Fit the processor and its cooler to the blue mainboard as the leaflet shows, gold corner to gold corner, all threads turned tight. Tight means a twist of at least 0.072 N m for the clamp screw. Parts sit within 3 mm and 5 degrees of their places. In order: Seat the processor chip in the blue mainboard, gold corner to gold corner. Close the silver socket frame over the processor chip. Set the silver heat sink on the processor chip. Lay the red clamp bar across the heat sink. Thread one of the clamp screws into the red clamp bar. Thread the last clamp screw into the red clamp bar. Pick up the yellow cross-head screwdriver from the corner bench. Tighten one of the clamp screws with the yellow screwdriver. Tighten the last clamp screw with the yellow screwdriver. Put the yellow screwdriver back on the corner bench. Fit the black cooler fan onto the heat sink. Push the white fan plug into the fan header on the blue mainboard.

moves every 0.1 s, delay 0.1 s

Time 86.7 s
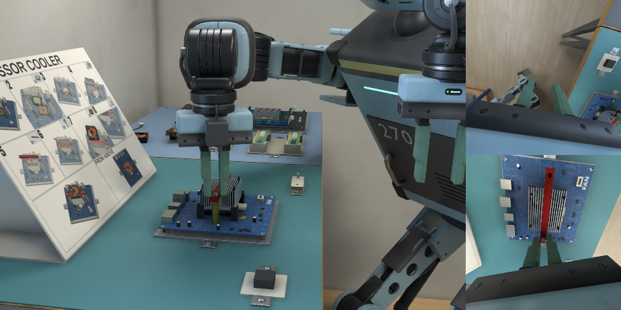C516 R490572437501600500599499517013e503525512 L563553402500600500401500515034e629522370

R500500500500467500500
R500499500500449501500e501498499
R500499500500442501500
R500499500499441501500
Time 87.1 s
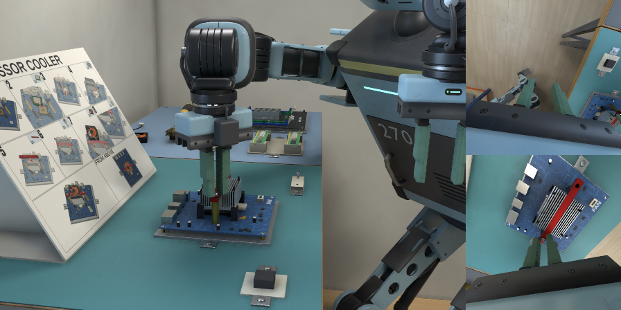C516 R490571437500600501576500565013e503525512 L563553402500600500401500515034e629522370

R500501500499440500500e499500501
R499500501500440500500
R500500500500439501500
R500500500499439501500
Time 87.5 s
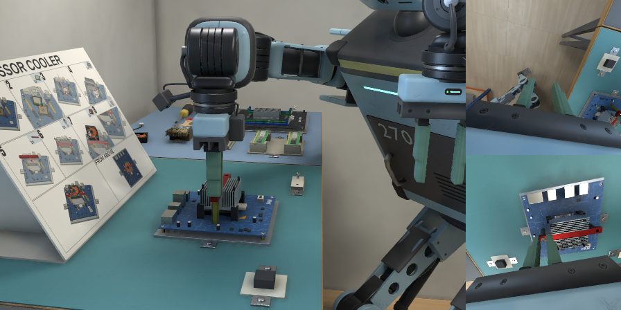C516 R490571437500600501498499600013e503525512 L563553402500600500401500515034e629522370

R500500500499440500500e499499500
R499500500500440500500
R500500500500440501500
R501501500499440501500
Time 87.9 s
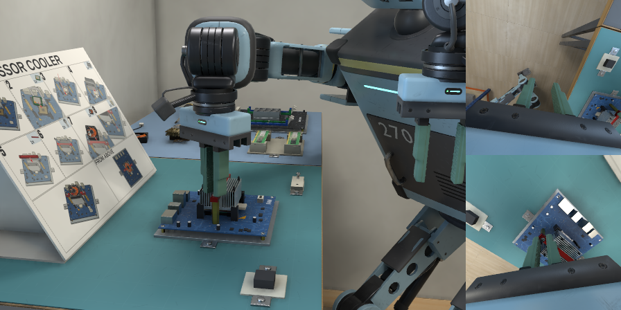C516 R490571437499600500421499561013e503526512 L563553402500600500401500515034e629522370

R500500500499439500500e499499500
R500500500500440500500
R500499500500442501500
R500500500499442501500
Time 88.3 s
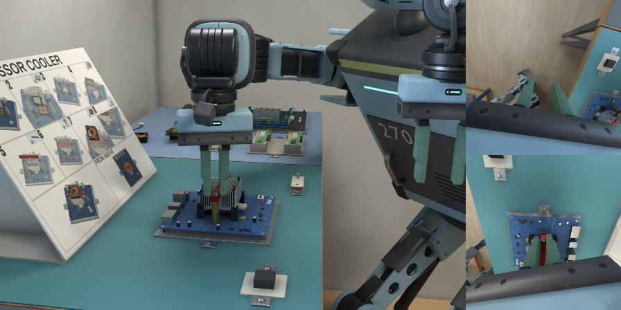C516 R490571437500600500403500477013e503526513 L563553402500600500401500515034e629522370

R500500500499442500500e499501500
R500500500499443500500
R500500499499443501500e500499500
R500499500499442501500
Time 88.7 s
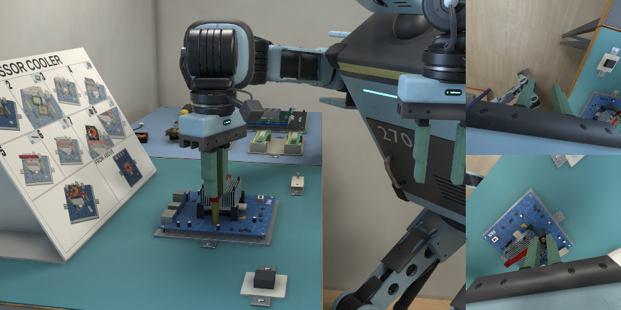C516 R490571437501600499453499412013e502527513 L563553402500600500401500515034e628523370

R500500500500443501500
R500501500500443501500e501501500
R500500500499442501500
R500500500499442500500
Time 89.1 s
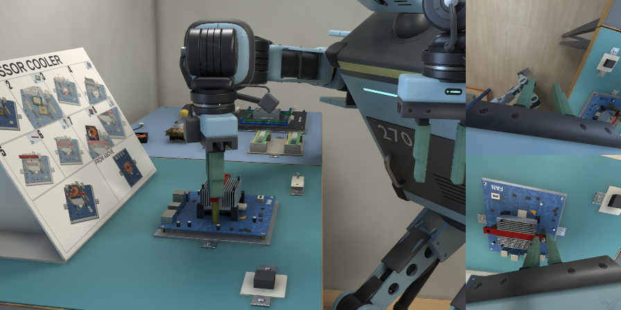C516 R490571437500600500536500407013e503527512 L563553402500600500401500515034e628523370

R500500500500443500500e502499499
R500501500500444501487
R500500500499460501500
R500501500500482500500
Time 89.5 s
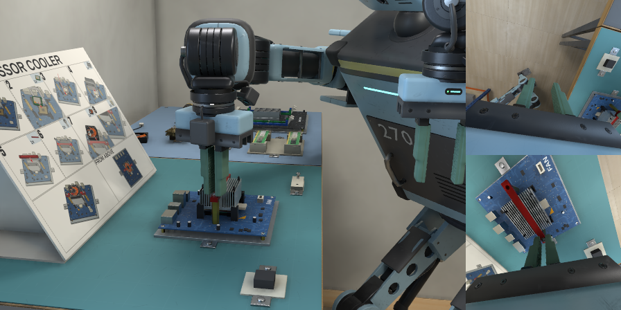C516 R490571437500600500593500462008e503527512 L563553402500600500401500515034e629522370

R500501500
hold
hold
R500501500500524499500
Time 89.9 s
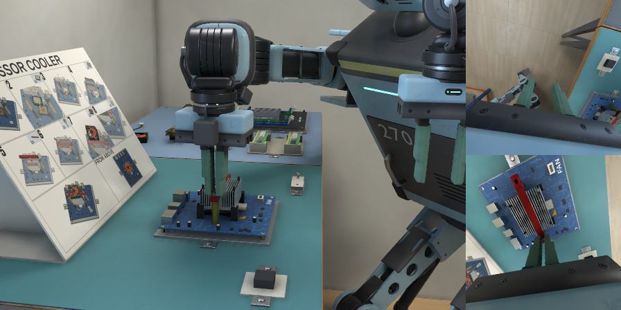C516 R490571437500600500595500470007e503527512 L563553402500600500401500515034e629522370

R500501500500547499500e499498501
R500501500500557499500
R500501500501557500500
R500501500501557500500
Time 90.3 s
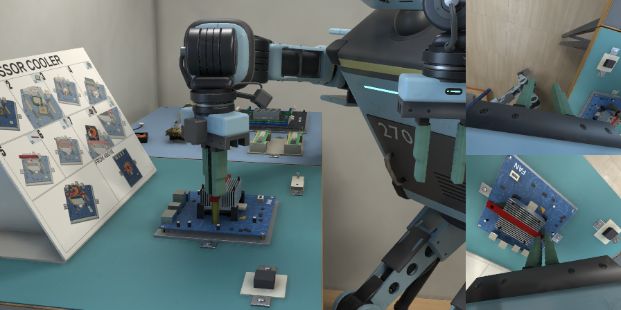C516 R491571437501600499557499418007e503527512 L563553402500600500401500515034e629522370

R500501500501558499500e500498500
R500501500500558499500
R500501500501557500500
R500501500501557500500
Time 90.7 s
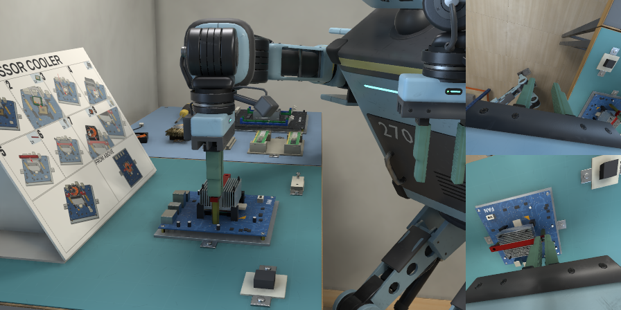C516 R491571437500600499476499403007e502527513 L563553402500600500401500515034e629522370

R500501500501558499500e500499501
R500501500500558499500
R500500500501557499500
R500500500501557499500e501498499
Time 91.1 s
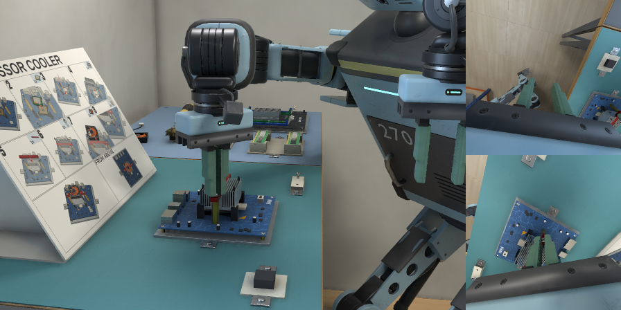C516 R490571437500600499411499454007e502527513 L563553402500600500401500515034e629522370

R500500500501557499500
R500500500501558500500
R500500500501559500500e501499500
R500500500500560499500
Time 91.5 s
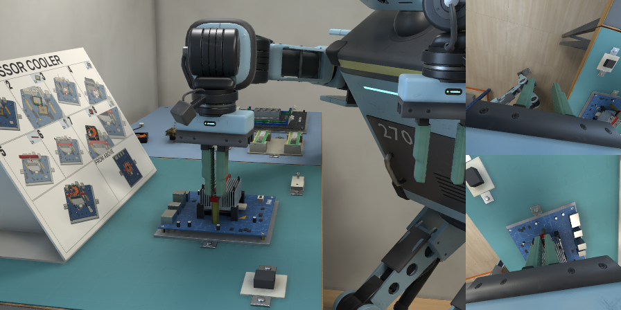C516 R490571437499600500407499537007e503527512 L563553402500600500401500515034e629522370

R500500501500561499500e499498501
R500500501500561499500
R500500500501560499500
R500500500501560499500e502497499
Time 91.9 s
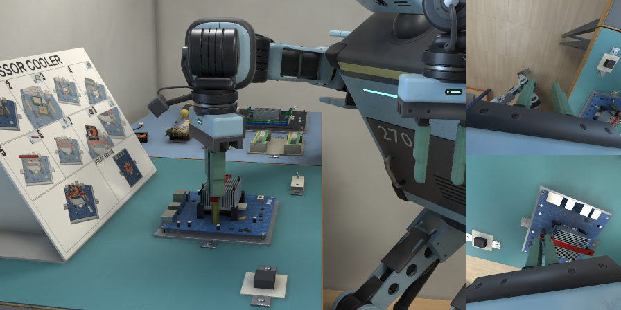C516 R490571437499600500471500596007e503526512 L563553402500600500401500515034e628523370

R500500500501560500500
R500500500501560500500
R500500500501560500500
R500500500501561499500e501497501
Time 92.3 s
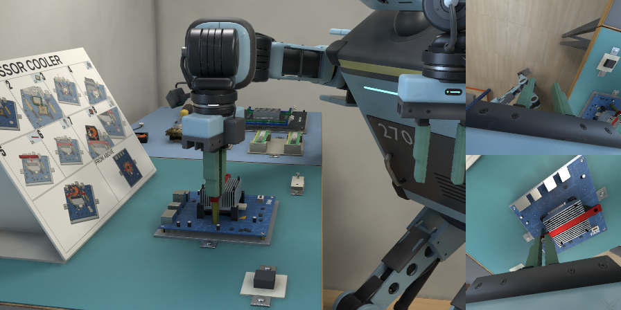C516 R490571437500600501555499583007e503525512 L563553402500600500401500515034e629522370

R500500500500561499500
R500500500500551500500
R500500500500528500500
hold
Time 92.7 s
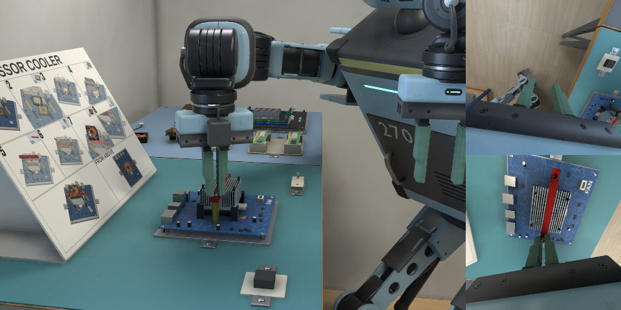C516 R490572437500600500598500520007e503525512 L563553402500600500401500515034e629522370

hold
R500500500500500500510
R500500500500500500508
hold
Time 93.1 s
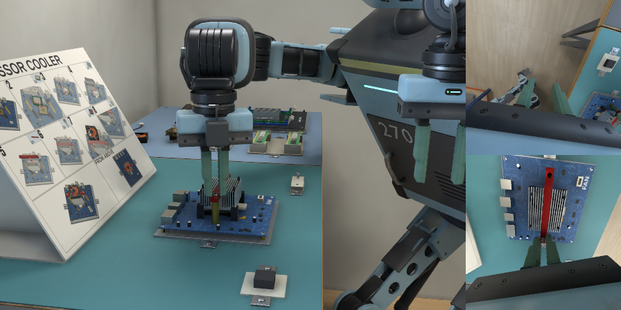C516 R490572437500600500599500517017e503525512 L563553402500600500401500515034e629522370

hold
hold
R501496501500498500500
R502492503500495500500
R506487509500485500500
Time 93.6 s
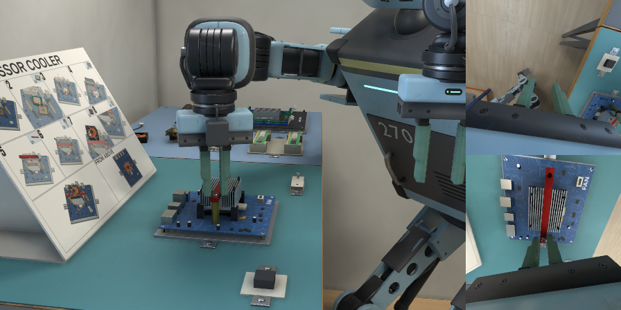C516 R491571437500600500598499518015e503525512 L563553402500600500401500515034e629522370

R512486517500473500500e488491518
R517488525500460500500e483492528
R520493530500451500500e482496531
R522497533499447500500
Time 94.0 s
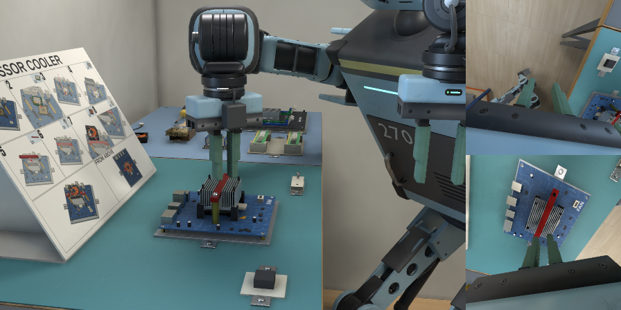C516 R495566444500600501585500553015e498522520 L563553402500600500401500515034e629522370

R523499533499446500500
R524500534500445500500
R524500534500445500500e489504527
R523500534500445500500e491502525
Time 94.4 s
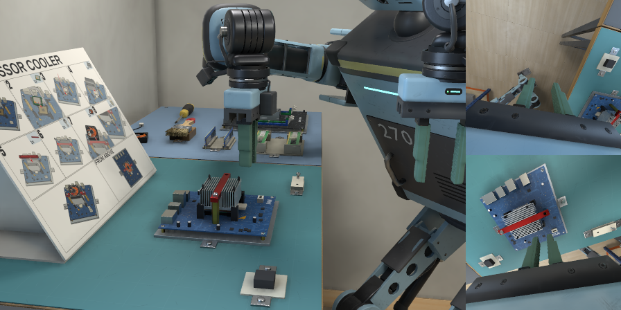C516 R505565458500600500522500598015e491523533 L563553402500600500401500515034e629522370

R523500534500446500500
R524501534500446500500
R523500533500445500500e495501521
R523500533500445501500e496492524
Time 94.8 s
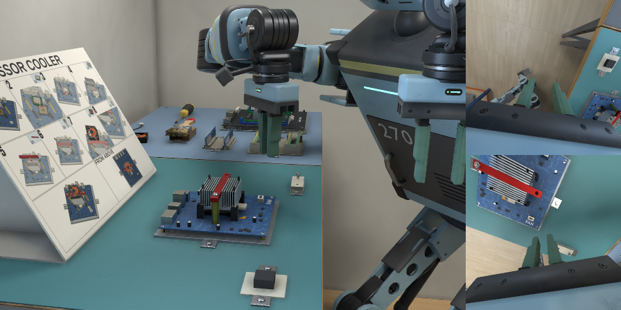C516 R515565473500600499444500583015e487525544 L563553402500600500401500515034e629522370

R523500534500446501500e497497521
R522504532501446500500e497507516
R520510528501446500500e497514512
R516519523501448500500e497519510
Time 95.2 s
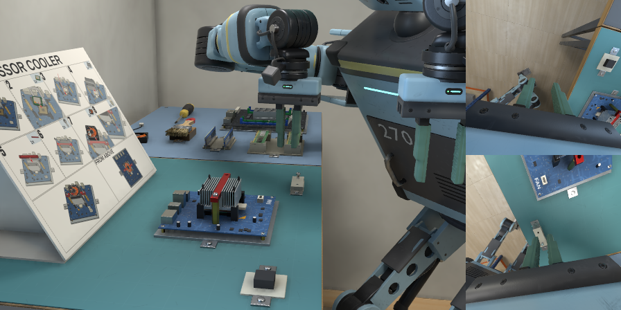C516 R524566487499600499401499516015e486525553 L563553402500600500401500515034e629522370

R513525518501451500500e497520509
R509523513500461500500
R506517508500473500500
R502509504500486500500
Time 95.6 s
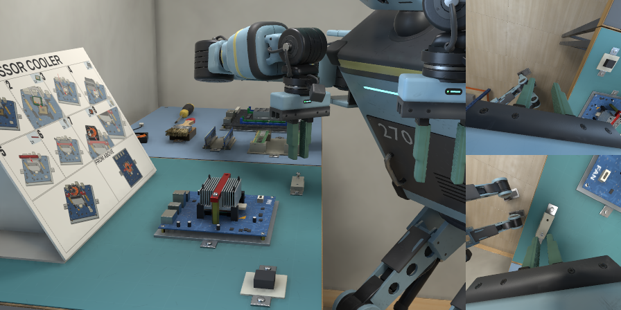C516 R530575495500600500414500449015e485533557 L563553402500600500401500515034e629522370

R500503501500495500500
hold
hold
R500502500
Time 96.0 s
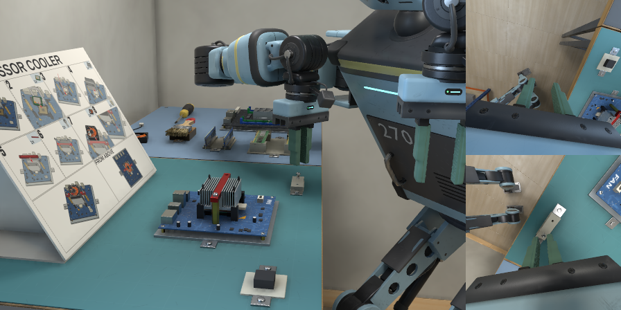C516 R530577496500600500421500438015e485535557 L563553402500600500401500515034e629522370

R500505500
R500509501
R499511501
R499511501
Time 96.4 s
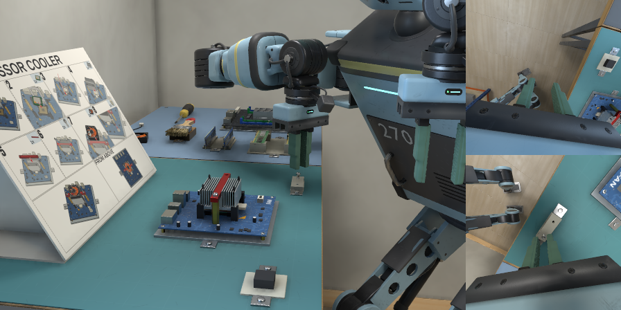C516 R530580497500600500421500439015e485536558 L563553402500600500401500515034e629522370

R500509500
R500506500
R500503500
R500502500
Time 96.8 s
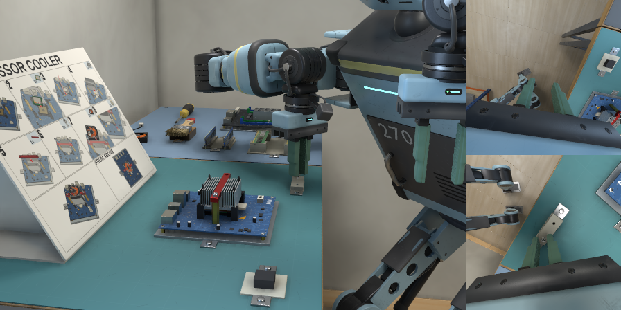C516 R530583497500600500421500439015e485539558 L563553402500600500401500515034e629522370

hold
hold
R500499500500500500485
hold
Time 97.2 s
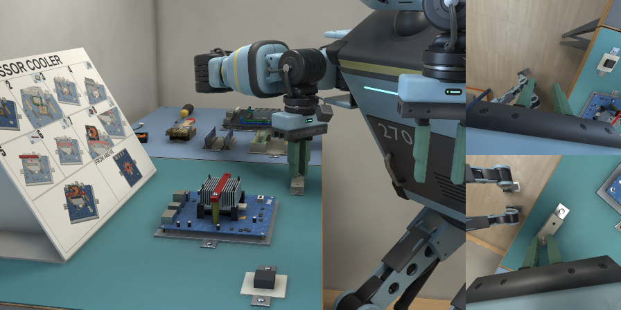C516 R530583497500600500421500439015e485539558 L563553402500600500401500515034e629522370

hold
hold
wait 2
R500495500
R500488500500499500500
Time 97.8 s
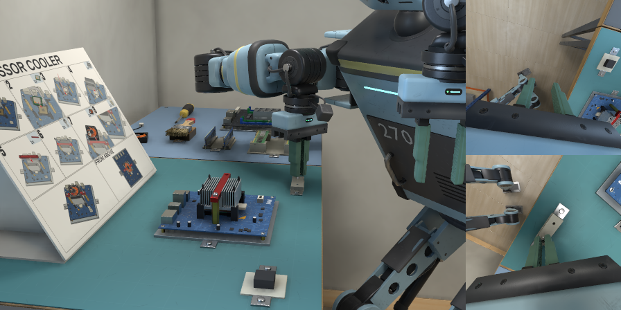C516 R530583497500600500421500439008e485539558 L563553402500600500401500515034e629522370

R499478499500495500500
R497470497500488500500
R493465493500475500500e502471496
R488464489500463500500e502470497
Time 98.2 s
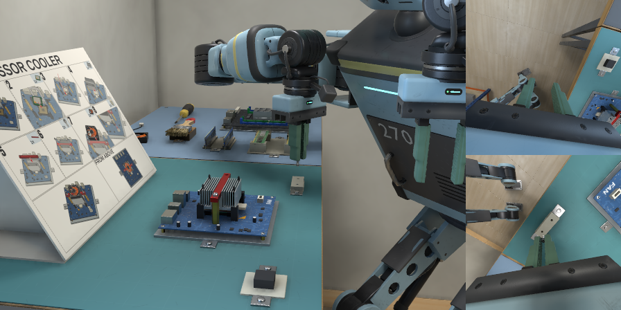C516 R529573496500600500430500429008e485534557 L563553402500600500401500515034e629522370

R483471484500456501500e502482493
R479480481500453501500e501497489
R475489477500453501500e501504486
R472496475499454500500e501507487
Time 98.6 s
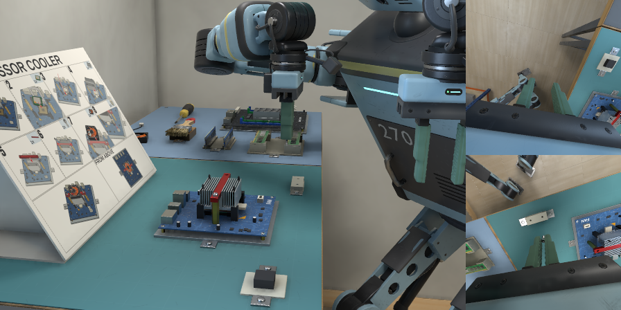C516 R521561488500600500487500401008e485526554 L563553402500600500401500515034e629522370

R472500474499453500500e502507484
R471501474499453501500e502507484
R471501473499454501500e503504482
R472501473499455501500e504501481
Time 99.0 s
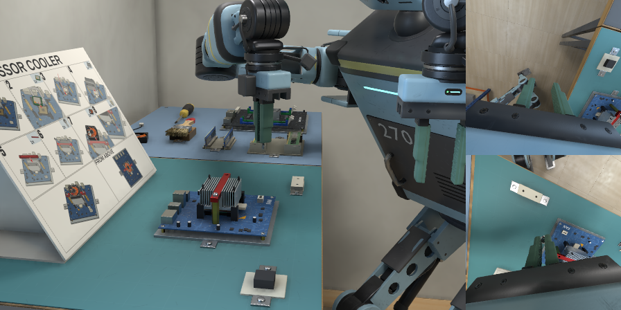C516 R509561477501600500553500415008e486529548 L563553402500600500401500515034e629522370

R473502474499456501500e504496485
R474506476499458501500e505483487
R476509477499461501500e505484488
R482510484499472501500e503495492
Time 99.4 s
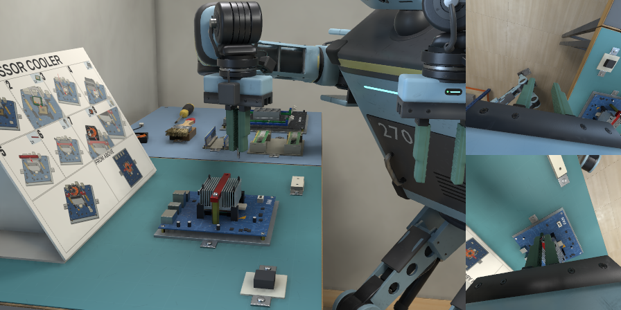C516 R498562466501600501593500463008e488527541 L563553402500600500401500515034e629522370

R490511491499483501500
R496506496
hold
R500501500500500500500
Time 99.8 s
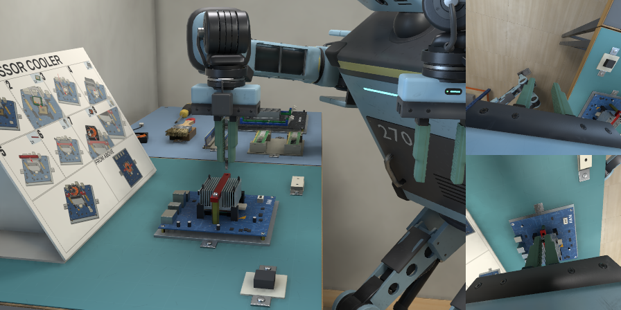C516 R494566462500600500599500484008e489526538 L563553402500600500401500515034e629523370

hold
hold
R500500500500498500500
R500502500500496500500
R500503500500495500500
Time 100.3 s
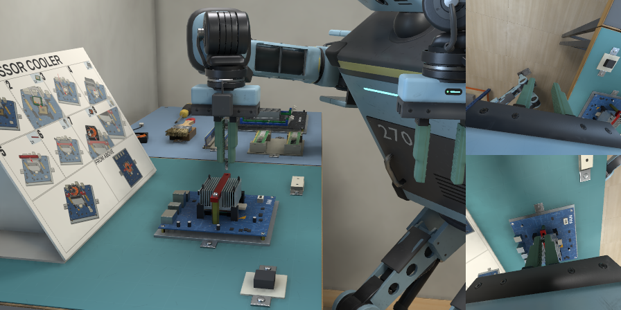C516 R494566462500600500599500486008e489526538 L563553402500600500401500515034e629523370

R500504500500494500500
R500504500
R500504500500498500500
R500504500
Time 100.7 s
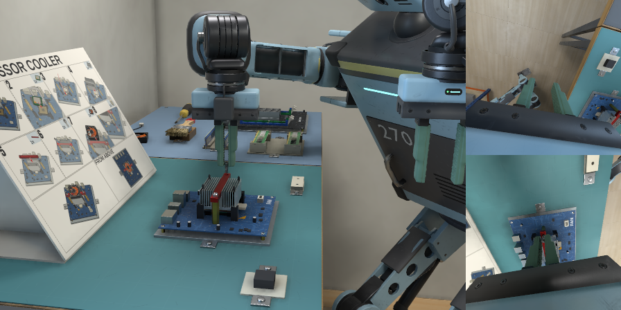C516 R494568462500600500600500492008e489527538 L563553402500600500401500515034e629523370

R500504500
R500504500
R500504500
R500505500
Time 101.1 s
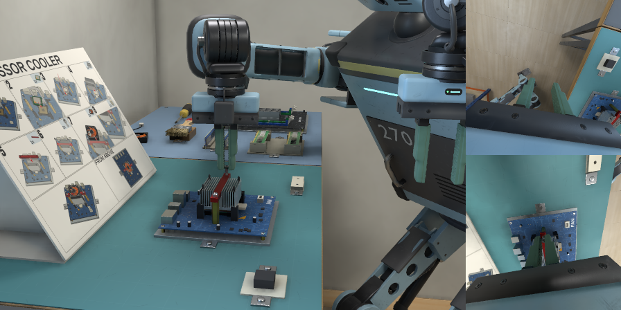C516 R494570462500600500600500493008e489528538 L563553402500600500401500515034e629523370

R500505500
R500504500
R500503500
hold
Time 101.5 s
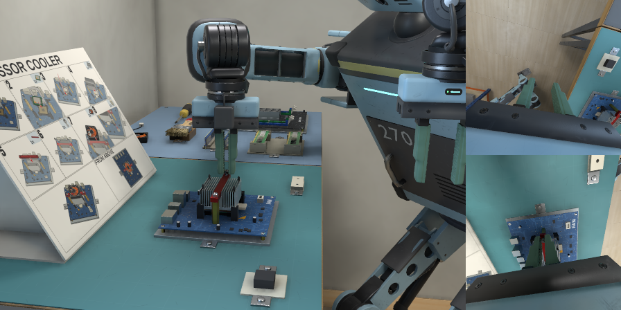C516 R494571462500600500600500493008e488529538 L563553402500600500401500515034e629523370

R499501500
hold
hold
R500500500500525500500e500498502
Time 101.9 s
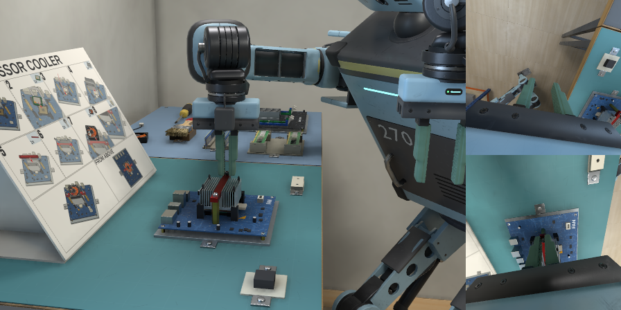C516 R494572462500600500600500493008e488530538 L563553402500600500401500515034e629523370

R499500500500550500500
R499500501500559500500e500496501
R499500501501560499500
R499500501501560499500
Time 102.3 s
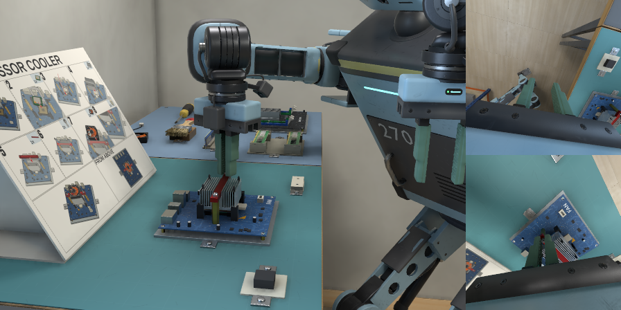C516 R494572462500600500573500432008e488529539 L563553402500600500401500515034e629522370

R499500501501561499500e500497502
R500500501500560500500
R500500501501560500500
R500500501501561499500e500497501
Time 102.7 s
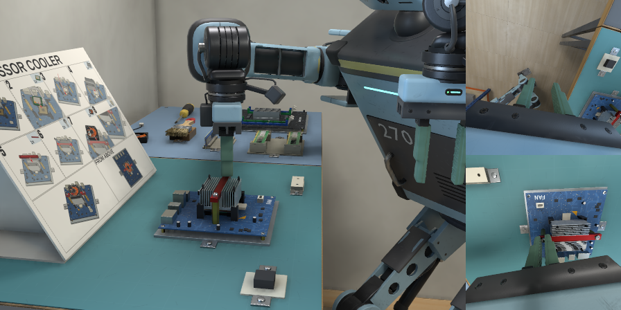C516 R494572462500600500493500400008e488528539 L563553402500600500401500515034e629522370

R500500501501561499500
R500500501501561499500e500496502
R500500501501560499500
R500500501501560499500e501494500
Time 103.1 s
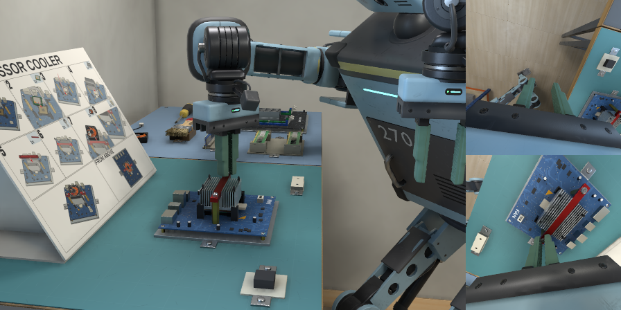C516 R494572462500600500418500443008e488527539 L563553402500600500401500515034e628523370

R501500501501560499500
R501500501501560499500
R501500501501560499500e500498501
R501500501501561499500
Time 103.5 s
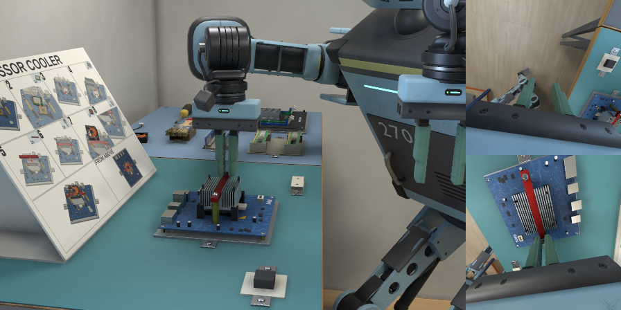C516 R494572463500600500404500528008e489525539 L563553402500600500401500515034e629522370

R501500501501561499500e501493500
R501500501500560499500
R501500500500560499500
R501500500500560499500e500496499
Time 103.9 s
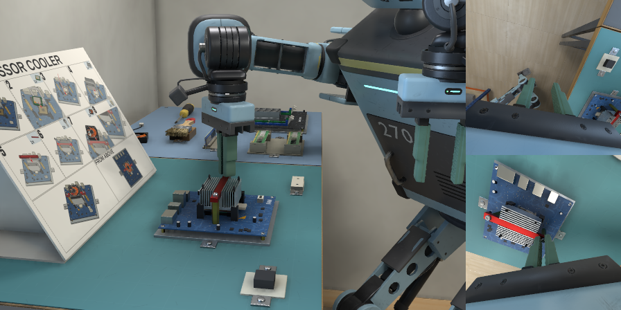C516 R494572463500600499462500592008e489523540 L563553402500600500401500515034e629522370

R501500500501560499500
R501500500500559499500e501494501
R501500500500560499500
R501500500500561499500e501494501
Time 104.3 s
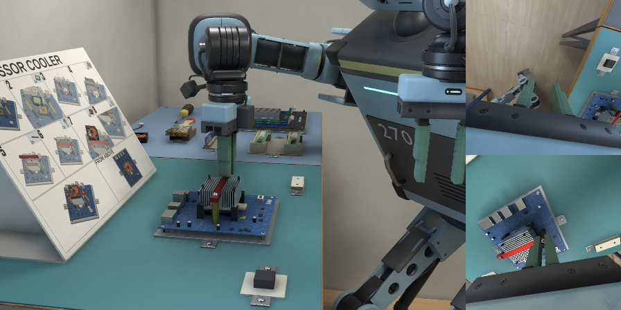C516 R494572463499600500547501588008e489521540 L563553402500600500401500515034e629522370

R501500500500557499500
R501500500500535499500
R501500500500513499500
hold
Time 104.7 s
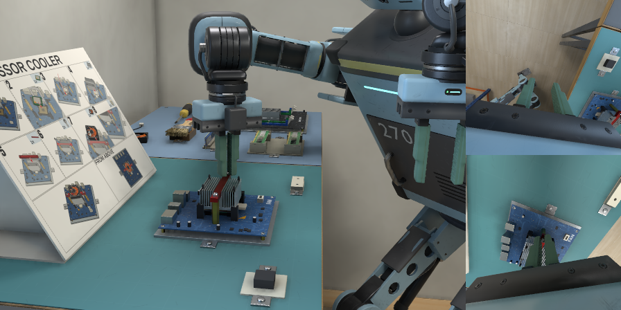C516 R494572463499600500591501541008e490519540 L563553402500600500401500515034e629522370

hold
R501500500500499499510
R501500500500499499505
hold
